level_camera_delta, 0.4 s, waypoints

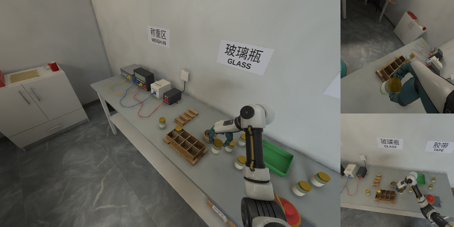R 221 521 407, 0 100 0, -90 0 44, 37, tips 15 19 124, 24 71 125, 7 71 125, -10 42 56, -22 41 51. Base. Camera 705, 0 65 76, 100 0 0

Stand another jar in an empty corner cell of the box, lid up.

R408518538500499500486t501517497i499490498m500490497r500500500l501499502 B500500500
